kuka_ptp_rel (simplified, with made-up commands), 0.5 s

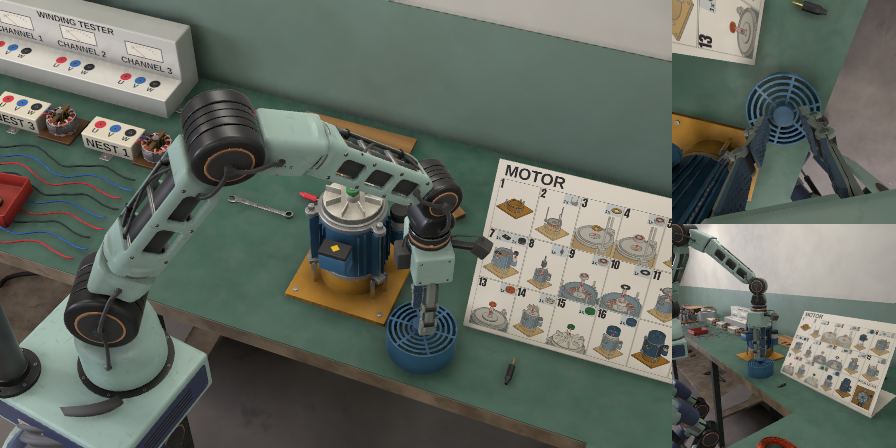R joints 63 28 20 104 -12 51 15, 359 -348 97, 0 1 -100, -78 -62 0, 44. Torso joints 295. Camera -557 -752 1358, 58 36 -73, 51 -86 -2

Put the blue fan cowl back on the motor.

PTP_REL {A1 -0.59, A2 1.75, A3 -0.78, A4 0.90, A5 -0.71, A6 -2.64, A7 0.51}
